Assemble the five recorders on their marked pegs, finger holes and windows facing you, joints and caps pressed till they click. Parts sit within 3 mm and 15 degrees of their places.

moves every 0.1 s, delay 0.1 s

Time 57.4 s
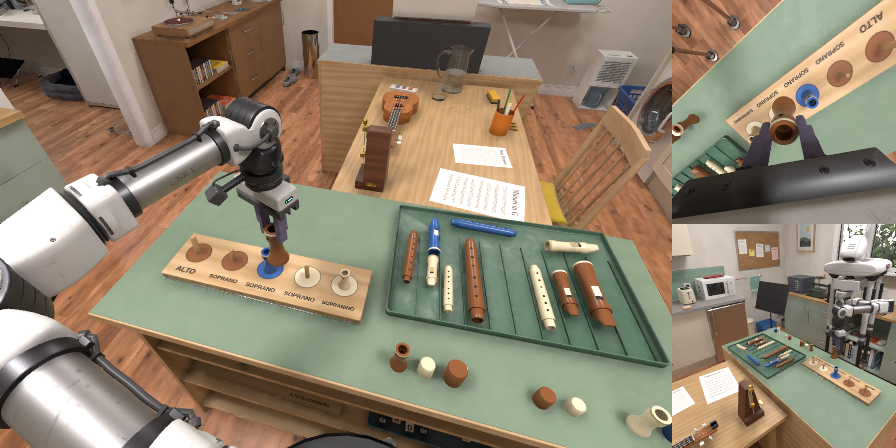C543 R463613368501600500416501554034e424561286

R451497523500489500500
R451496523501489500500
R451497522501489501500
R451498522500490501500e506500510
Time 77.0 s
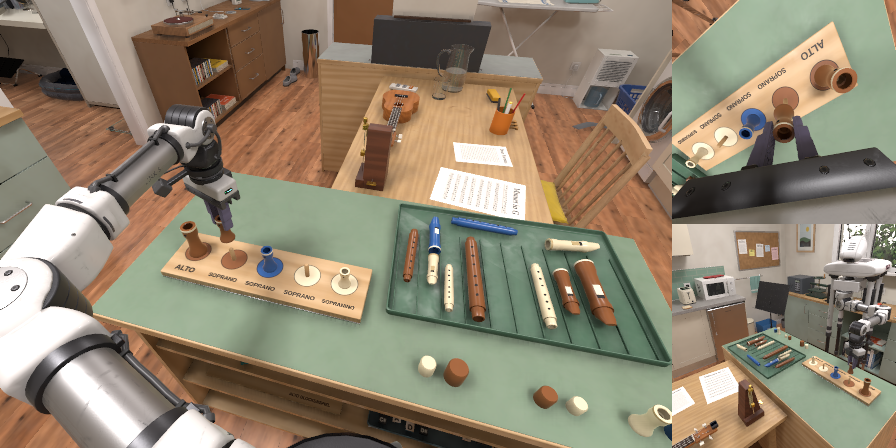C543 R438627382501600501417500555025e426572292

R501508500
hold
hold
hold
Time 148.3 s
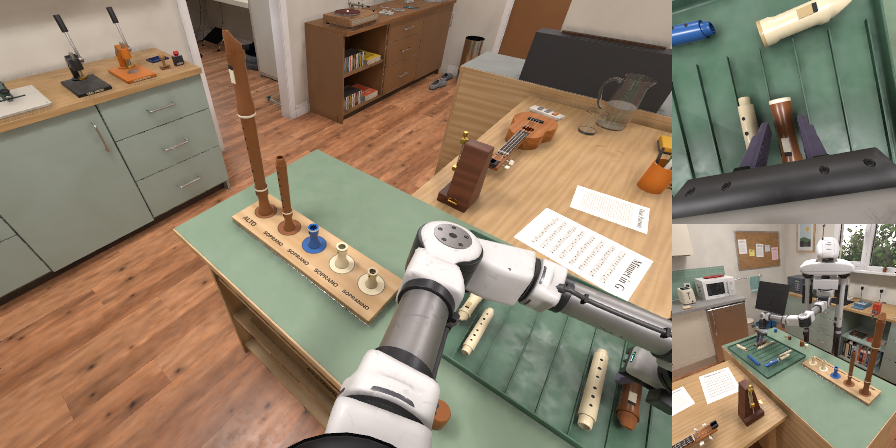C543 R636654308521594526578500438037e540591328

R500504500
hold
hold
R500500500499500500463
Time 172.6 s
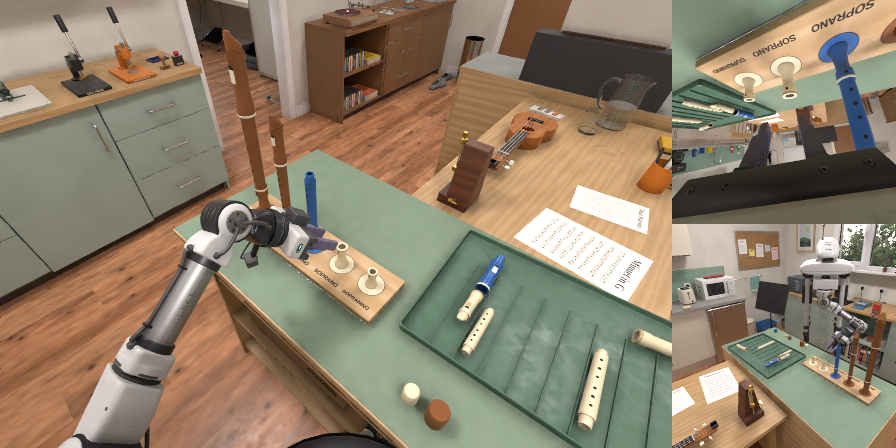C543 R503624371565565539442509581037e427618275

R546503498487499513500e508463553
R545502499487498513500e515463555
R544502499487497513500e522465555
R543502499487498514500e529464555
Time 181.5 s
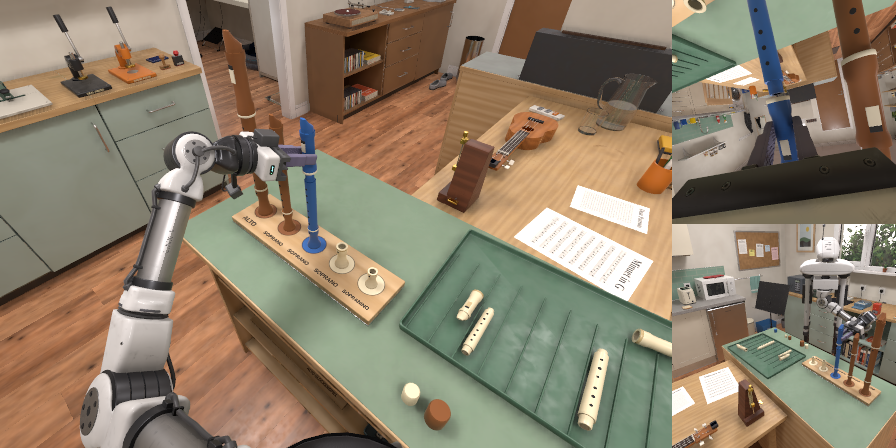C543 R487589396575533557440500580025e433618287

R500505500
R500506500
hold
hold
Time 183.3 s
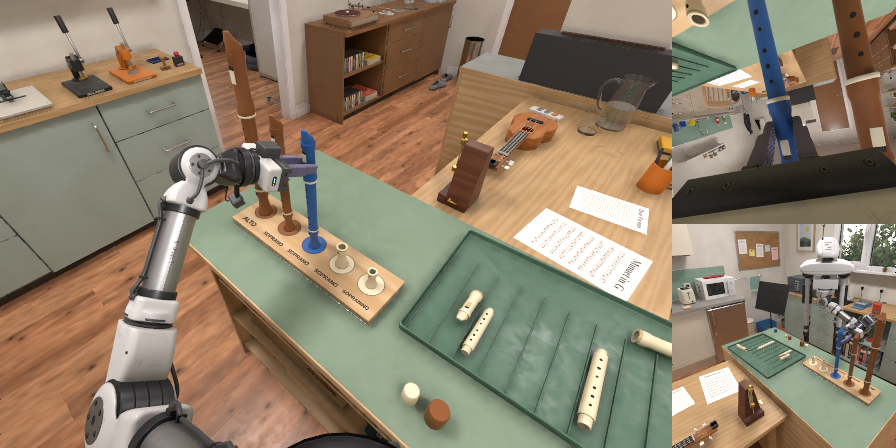C543 R487594396575533557439500579025e434621285

hold
hold
hold
hold
R493496495
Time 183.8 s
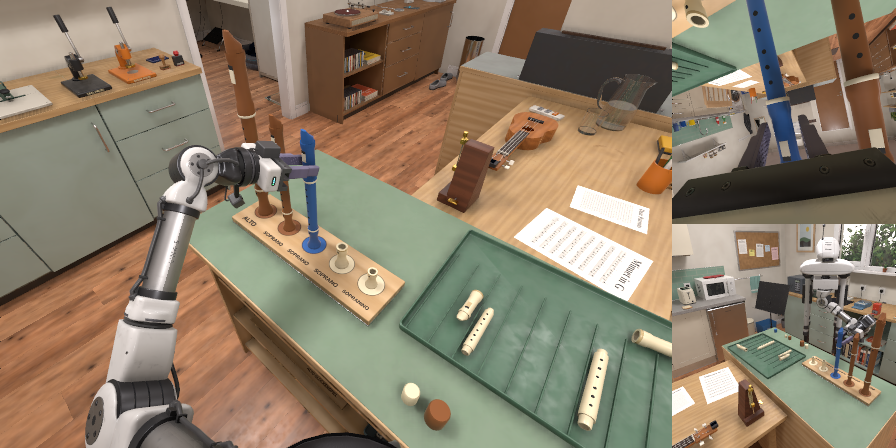C543 R487594396575533557439500580040e434621285

R487493488500500500495
R485491477502501502500
R492493469504502505500e492503479
R511499466506504509500e494506479
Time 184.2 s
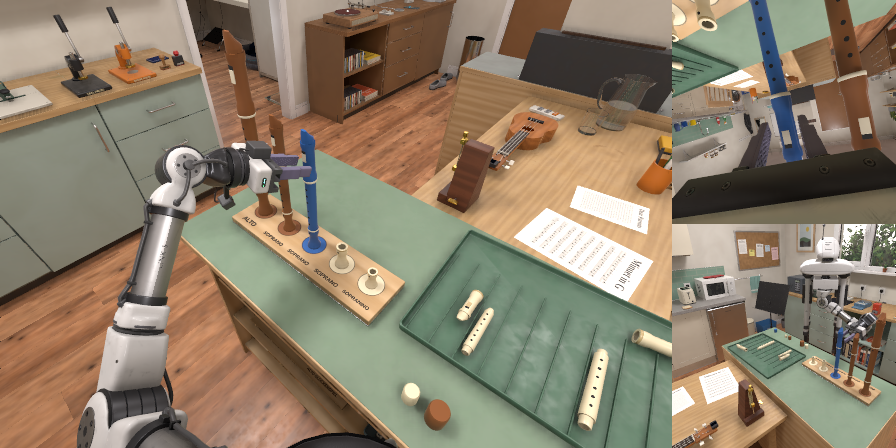C543 R482591387574534558440495580035e432622279

R532507467509506513500e499510485
R545512471511507516500e503510492
R548514475512508517500e503506497
R549514478513510519500e502501503
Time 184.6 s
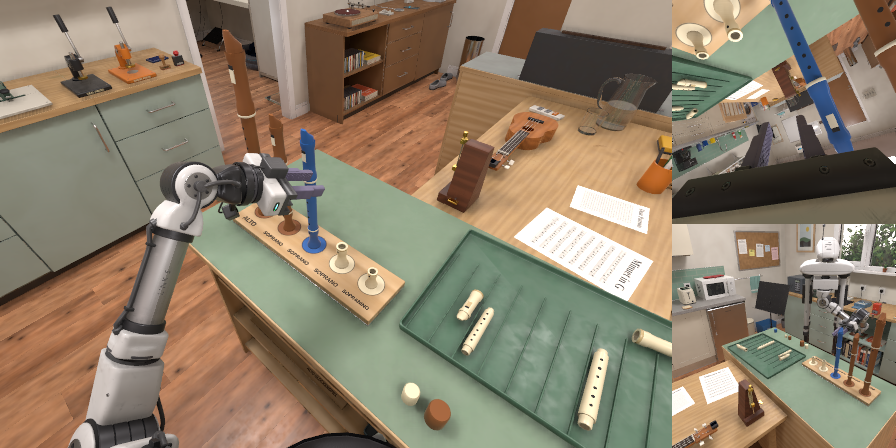C543 R496594376572541557449474582035e432625275

R548515479513511520500e501497508
R548514479513513521500e500493512
R547514480514514521500e500489516
R545514480514514521500
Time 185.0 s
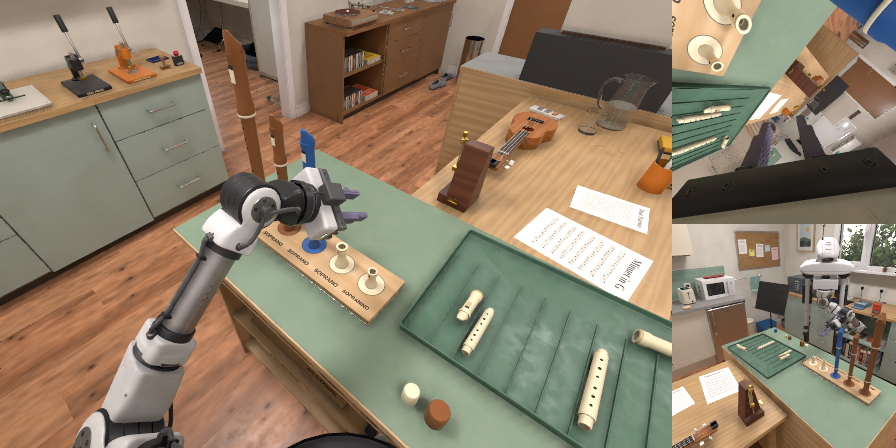C543 R517600367567551554476447581035e432623280

R543514480513515521500
R542513481512515521500
R542512482512516520500
R541512482512517520500e509473535
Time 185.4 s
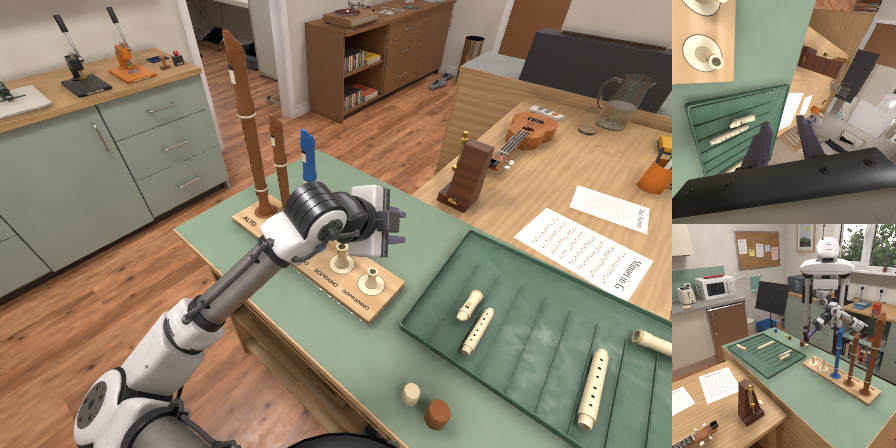C543 R538607359560563550517429568035e434614292

R540512482511517520500e513470538
R540512482510518519500e520469540
R540512482510519519500
R540513482510519519500
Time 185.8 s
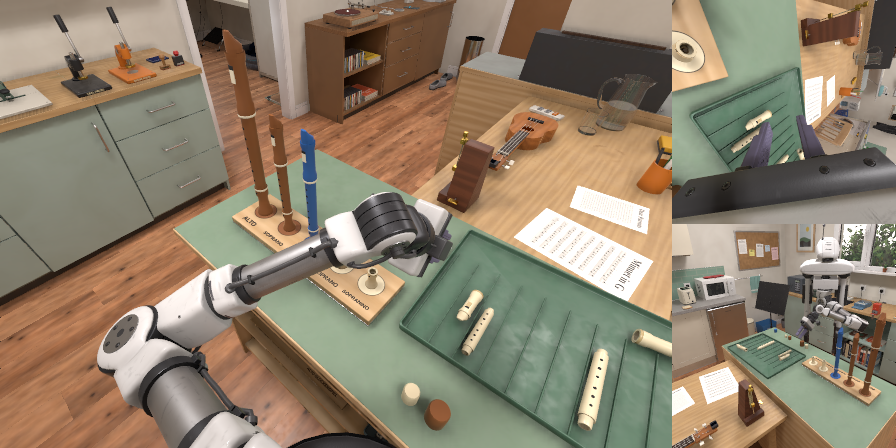C543 R554611352554571546550430551035e442602309

R540512482509520519500
R540512481508520518500
R540512481508521518500
R542512481507522517500
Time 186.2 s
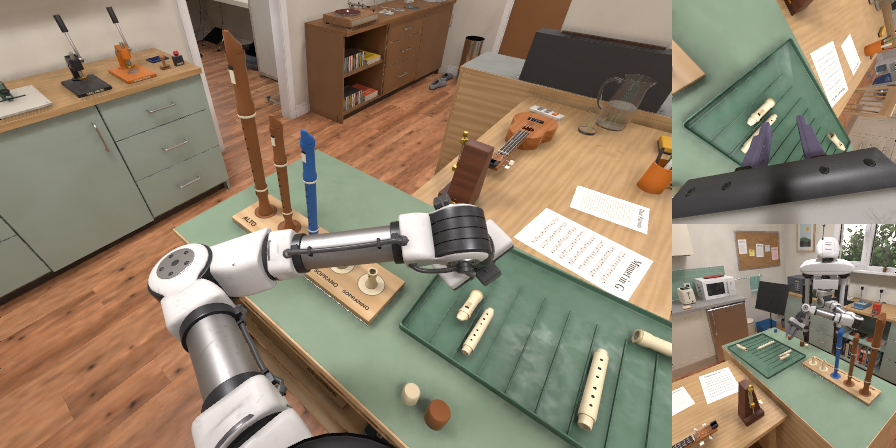C543 R573617343544580540582445519035e459589325

R543512481507522517500
R544513480506522517500
R545513479506522517500e561476519
R546513479505522516500e563481513
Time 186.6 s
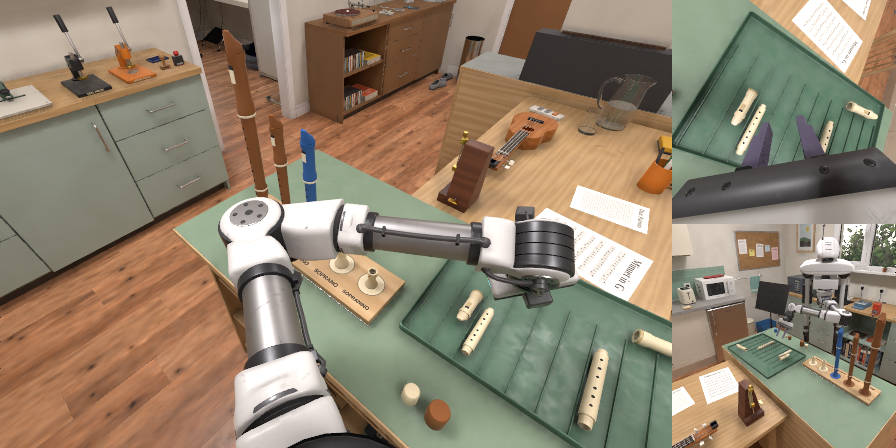C543 R590622336536586535593465489035e484579335

R547514479504522515500
R548515478503522513500
R547517478502521512500e562494497
R546520479502518511500e557496494
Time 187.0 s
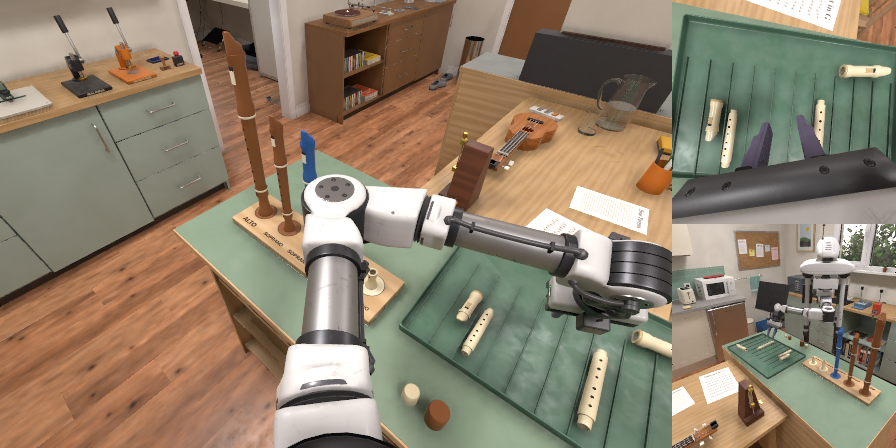C543 R610629327528591530590487458035e511575337

R543523481501516509500
R532525486501513507500
R519526491501508504500
R508521496500504501500
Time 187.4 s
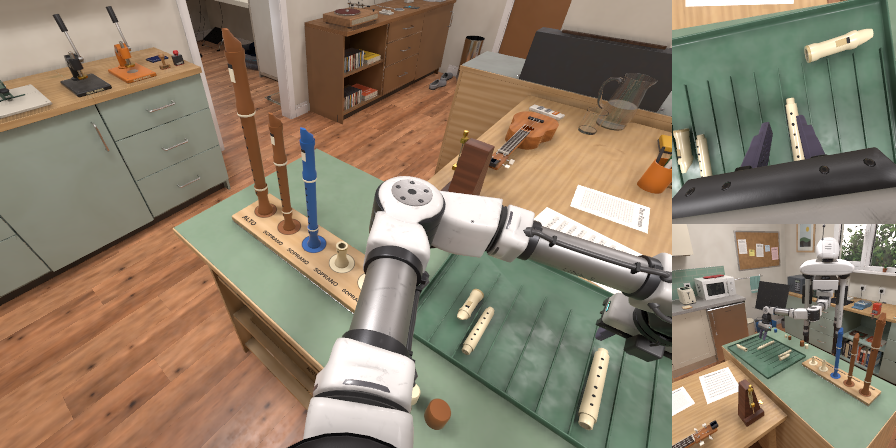C543 R626638320522594526579499439035e529577334

R502514499
R500507501500500500500
hold
hold
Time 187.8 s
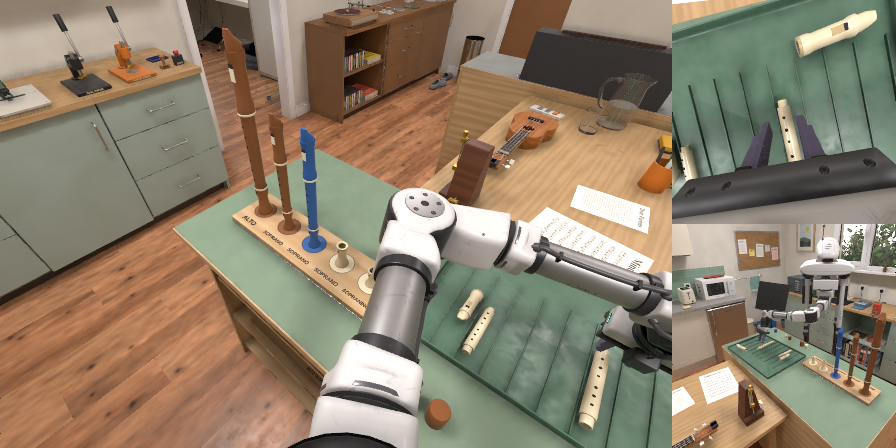C543 R628643319521594526578499437035e530579333

hold
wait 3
R500505500
R500511500
R500516500
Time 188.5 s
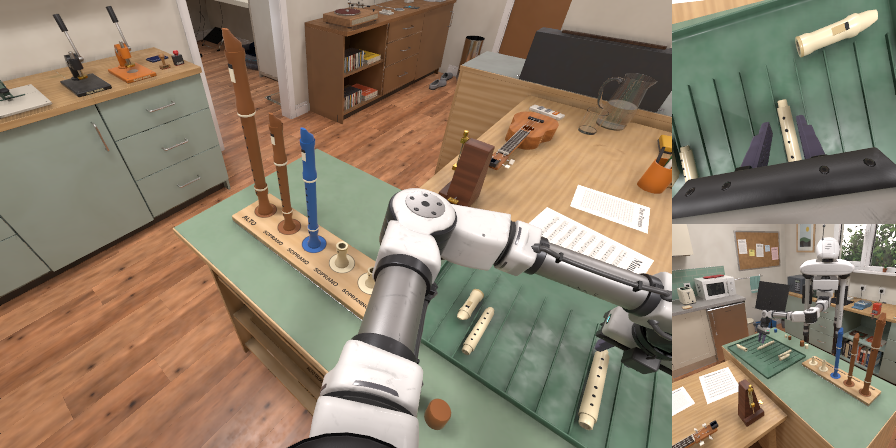C543 R628645320521594526578499437035e530580333

R500518500
R500518499e501508499
R500517499e501506499
R500512500e502503499
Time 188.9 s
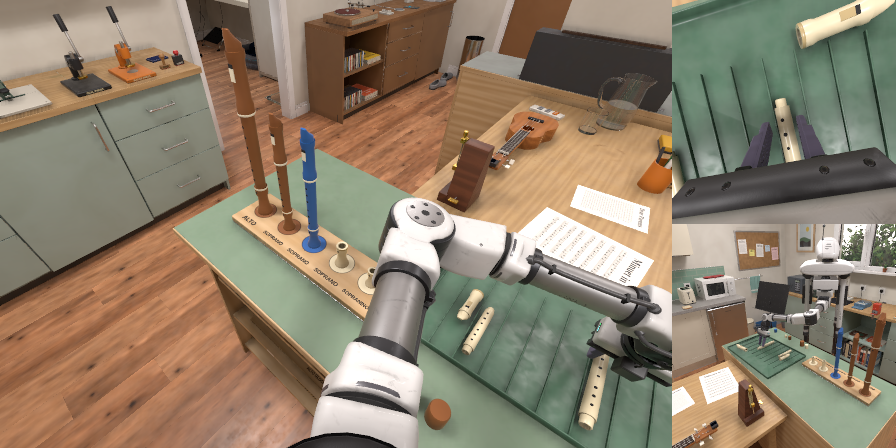C543 R628653319521594526578499437035e530584333

R500508500
R500504500
hold
R500500500
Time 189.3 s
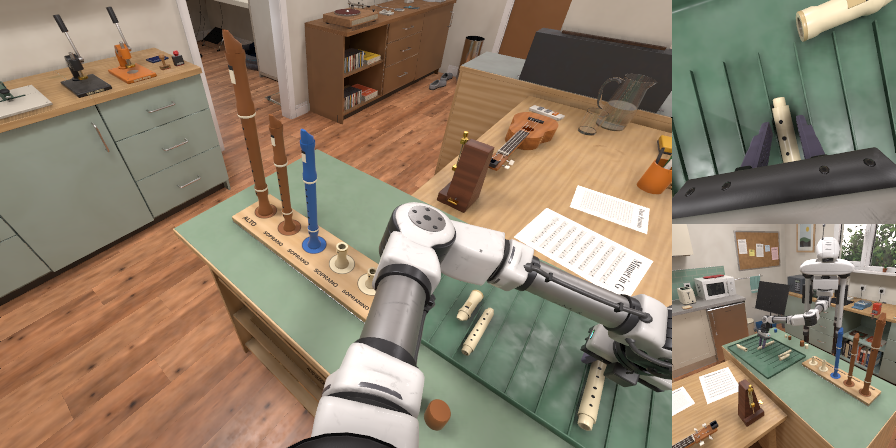C543 R628656319521594526578499437035e531585333

R500499500500500500465
hold
hold
hold
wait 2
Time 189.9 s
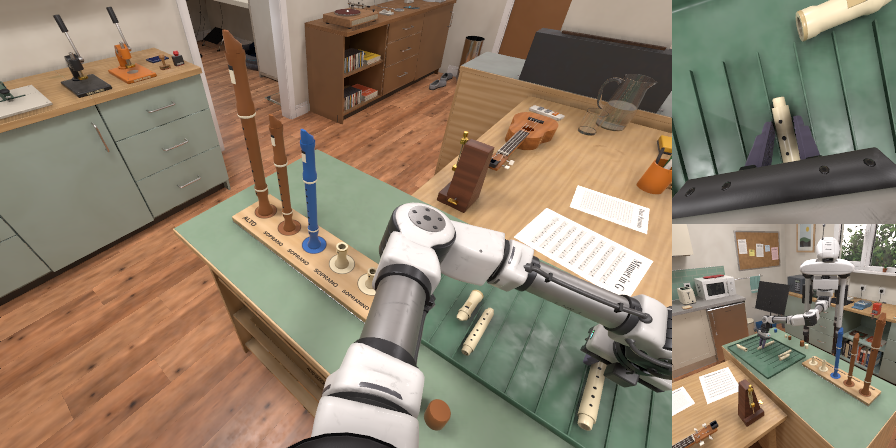C543 R628656319521594526578499437022e531585333

hold
hold
R500491500
R499480501500499500500
R495469503500497498500
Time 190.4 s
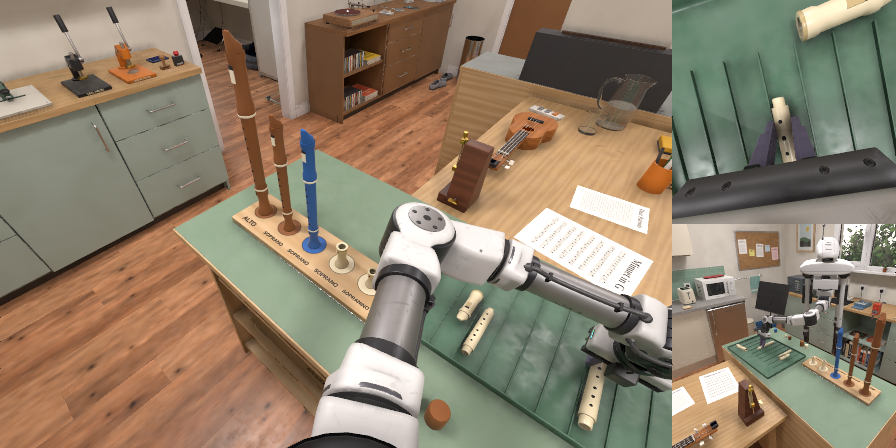C543 R628653319522594526578499438021e530583333

R488463505499493496500
R475464511499487493500
R464469515498482490500e454489510
R456477519498479487500
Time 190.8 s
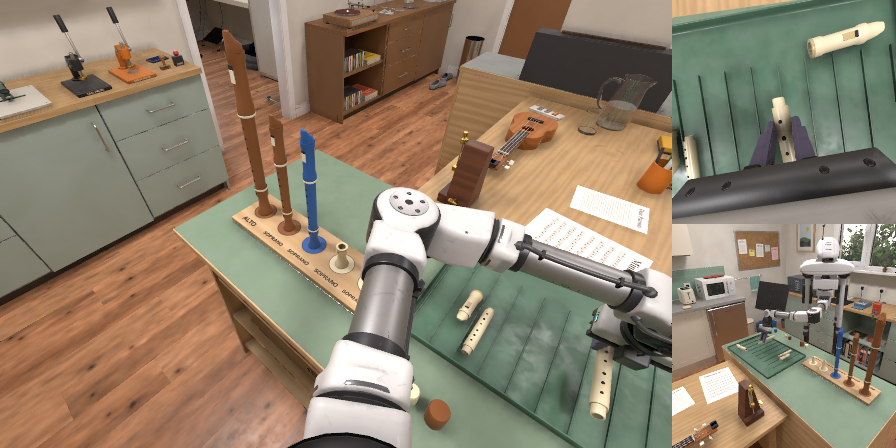C543 R620639323525593528586492449021e517578336

R453484520497477486500
R454489520496476485500
R457492519495476484500
R459494518495476484500
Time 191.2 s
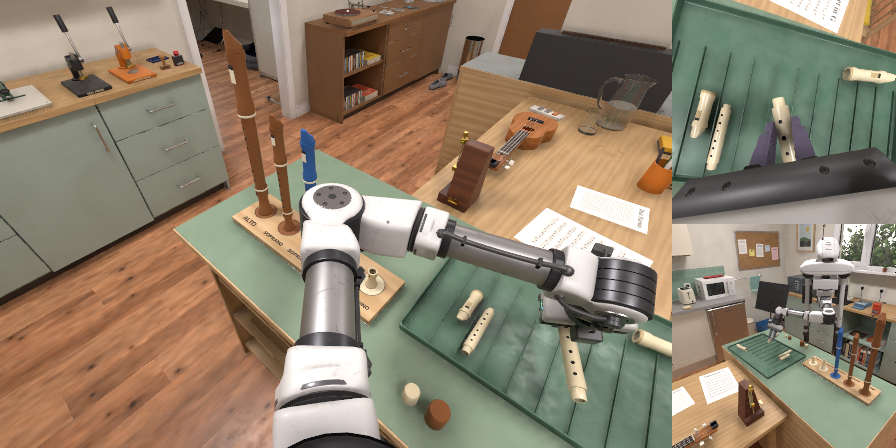C543 R600632331534587534594470481021e490583336

R461494517494477483500
R462494516494478483500
R463494516493478483500e447524477
R464495516492478482500
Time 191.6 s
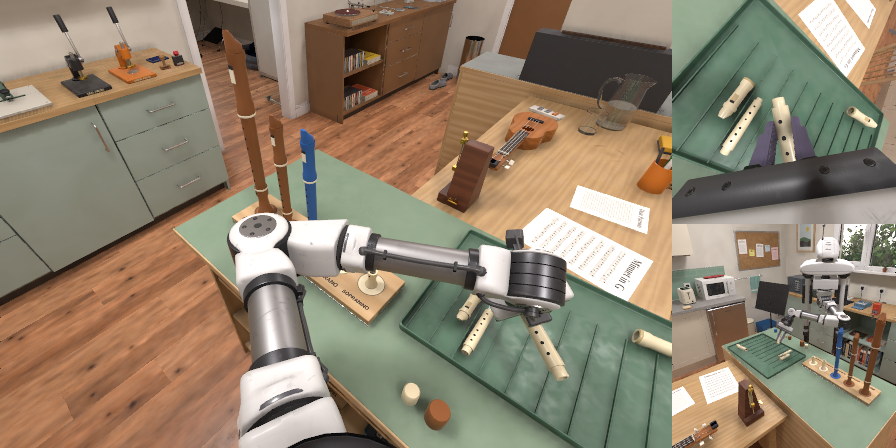C543 R583629338543581540584447515021e467593328

R464495516492479482500
R464494516491480481500
R465494516491480481500
R465494515490481481500
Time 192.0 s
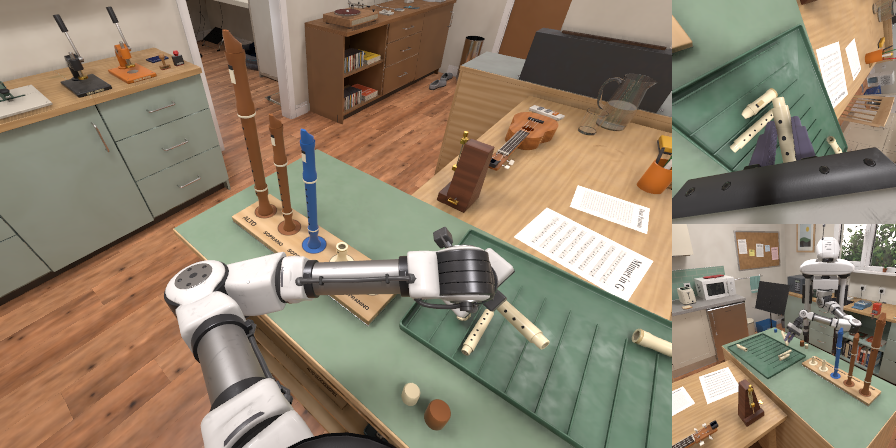C543 R568627345552573545557431546021e448607312

R465494515489481481500
R465494515489482480500
R464494515489483480500
R463494516488483479500
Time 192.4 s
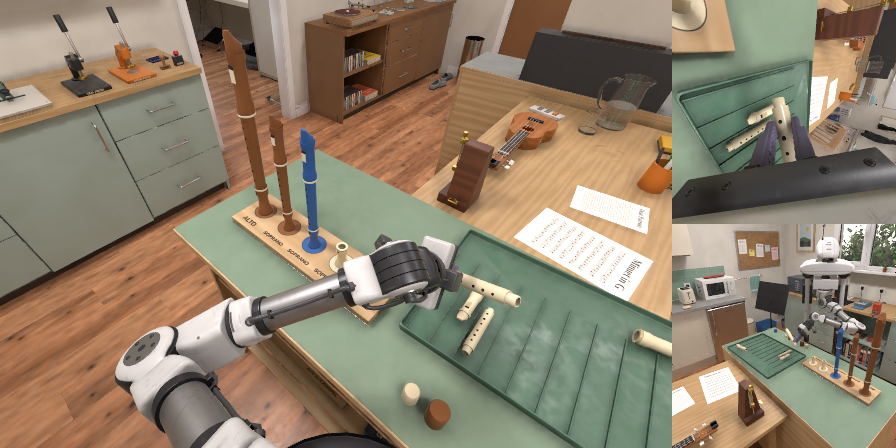C543 R552624351559564550520429567021e438621291

R463494516488484479500
R463494516487485479500
R461494517486485479500
R459494518486486479500e499515466
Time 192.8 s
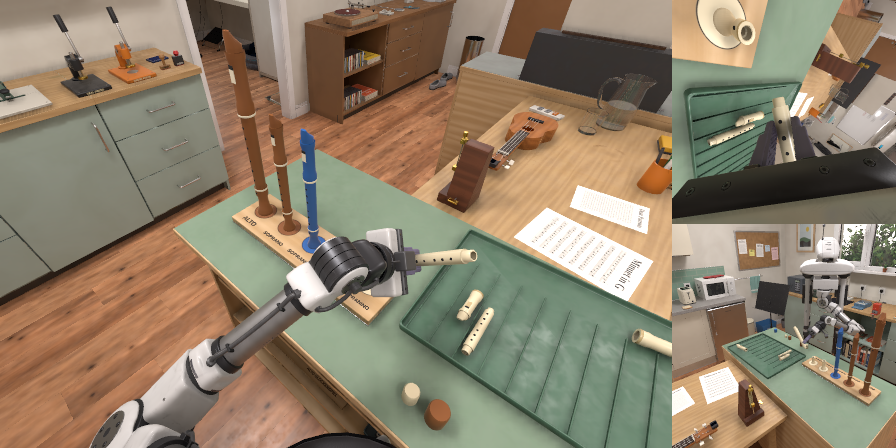C543 R534621358566552554477446581021e436631273

R457493518486487479500
R455494519486488478500
R453495522486488478500
R454500527486490480500
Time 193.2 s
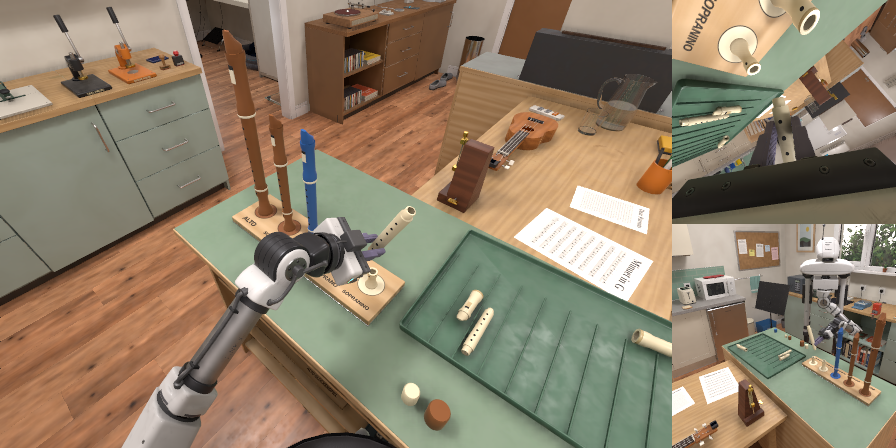C543 R517619365571543557452471582021e437637262

R459506529487492482500
R476514527491494486500e506505504
R493519523494496491500e507506506
R503517515497498496500
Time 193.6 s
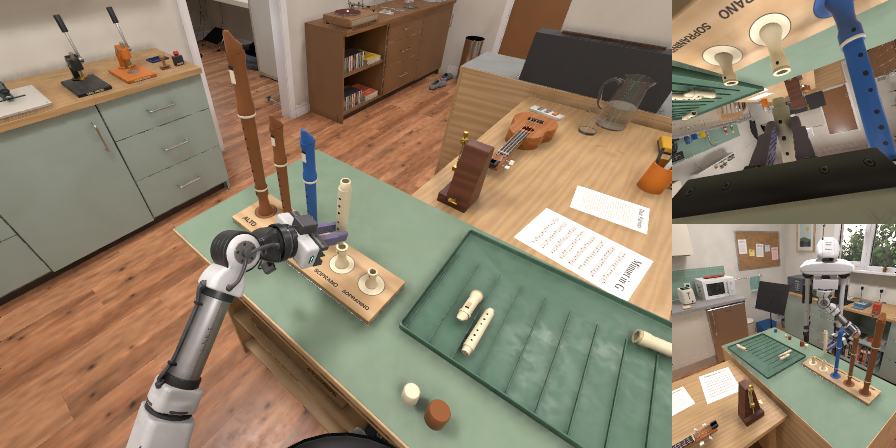C543 R503624378574534558439499579021e440639263

R505511508499499499500
R503505503
R501502501
hold
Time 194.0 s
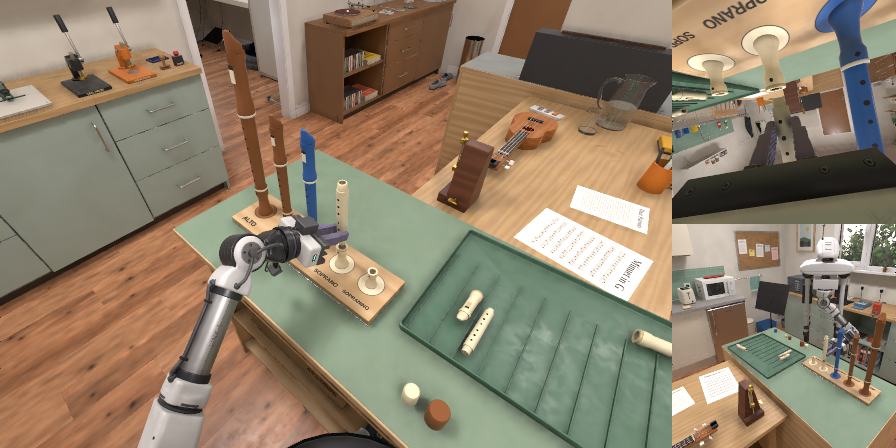C543 R504627380574534558438500578021e441641264

hold
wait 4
R500503500500501500500
R500506500500502500500
R500507500
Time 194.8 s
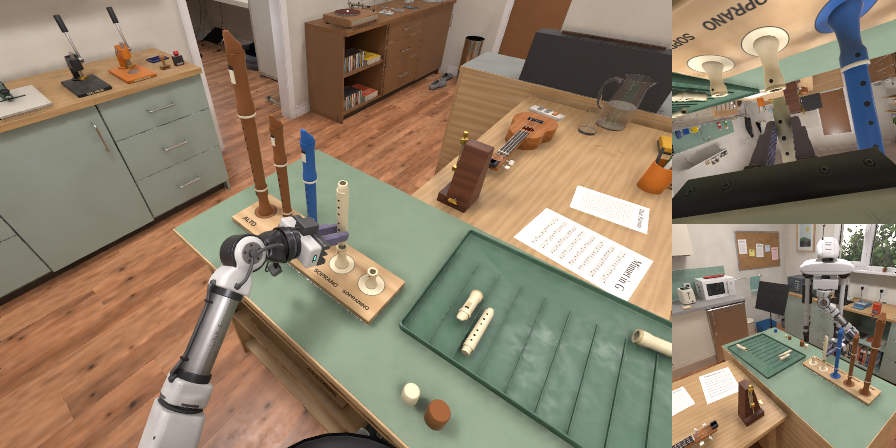C543 R504628380574534558439500579021e441641264

R500506500
R500506500
R500505500
R500503500
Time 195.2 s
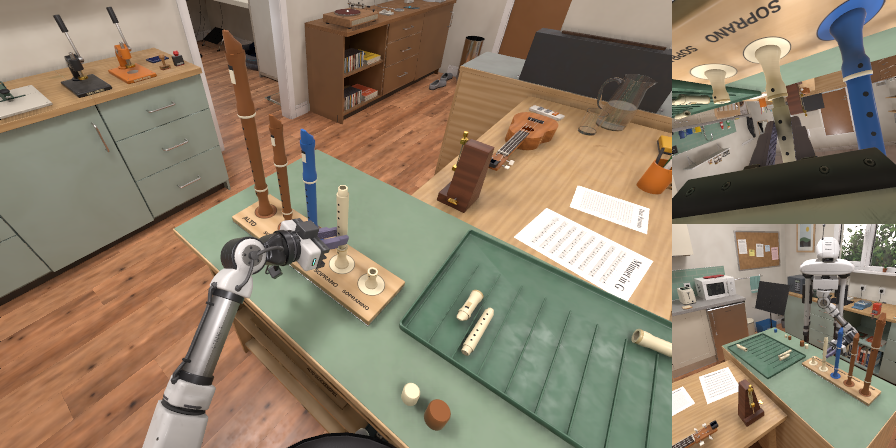C543 R504630380575533557439500579021e443642263

hold
hold
R501505500
R501507501
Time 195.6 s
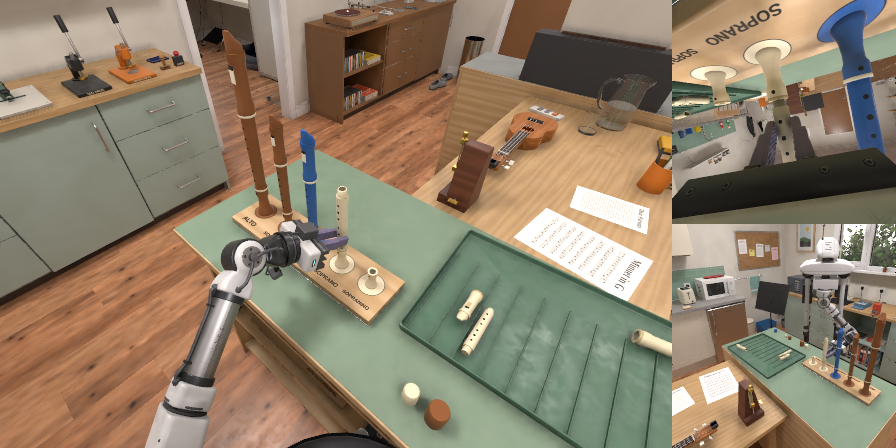C543 R504631380575533558439500579021e443643263

R501510501498500502500
R502512501
R502513501497500503500
R503514502497502503500
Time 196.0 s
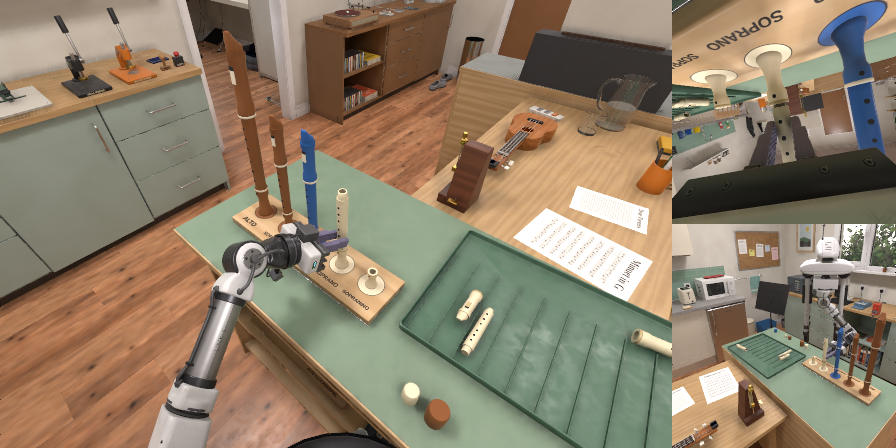C543 R504633381574534558439500579021e444643263

R503514502497508504500
R502511501498513503500
R502510501497510503500
R502510501497505503500
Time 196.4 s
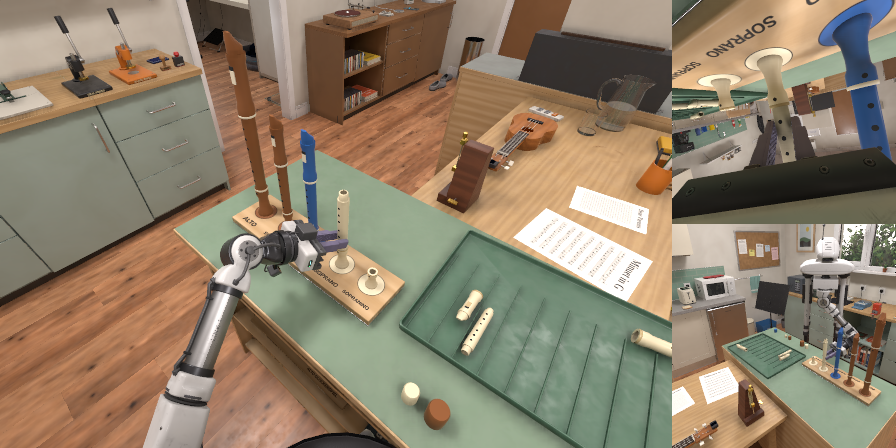C543 R504633381581534548449500586021e442641268

hold
hold
R501505500499497501500e498499495
R500501499499494500500
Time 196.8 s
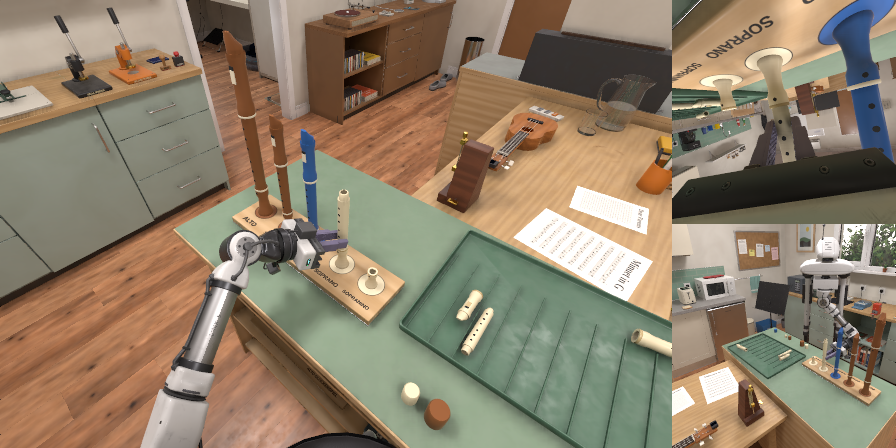C543 R504633380580534549448500585021e442641267

R500500500499495500500
R500500500500498500516
hold
hold
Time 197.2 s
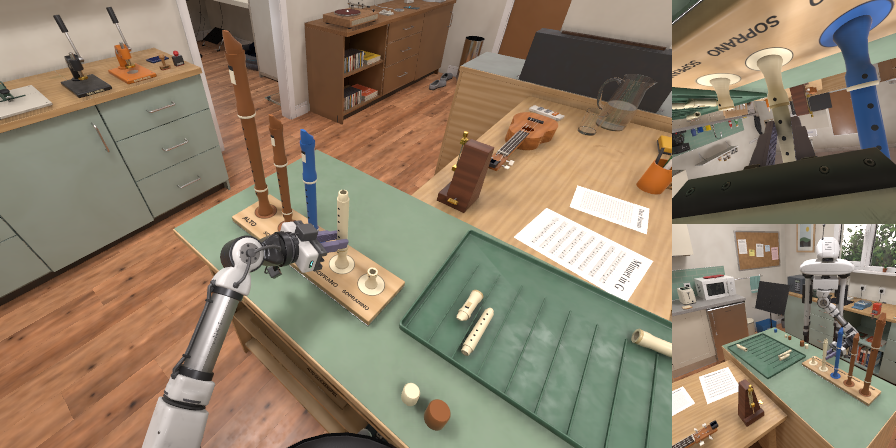C543 R504633380578534552444500583021e442641265

hold
hold
hold
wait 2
R494498496
